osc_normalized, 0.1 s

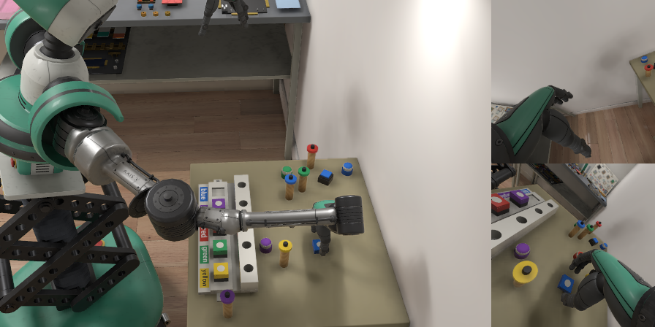R 510 -552 33, 1 1 -100, 35 93 1, 49, tips 15 15 125, 23 79 126, 6 79 125, -10 40 66, -22 39 60. L 513 -16 287, 0 0 -100, -100 0 0, 96, tips 15 12 123, 21 -106 124, 4 -106 125, -13 -107 122, -28 -104 102. Base. Camera 27 -1178 960, 32 67 -67, 91 -42 1

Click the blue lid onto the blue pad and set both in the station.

[0.006, -0.003, -0.037, 0.000, 0.000, 0.000, 0.18, 0.000, 0.000, 0.000, 0.000, 0.000, 0.000, 0.000, 0.000, 0.000, 0.000, 0.000, 0.000, 0.000, 0.000, 0.000, 0.000, 0.000, 0.000, 0.000, 0.000, 0.000, -1.00, 0.000, 0.000, 0.000, 0.000, 0.000, 0.000, 0.000, 0.000, 0.000, 0.000, 0.000, 0.000, 0.000, 0.000, 0.000, 0.000, 0.000, 0.000]
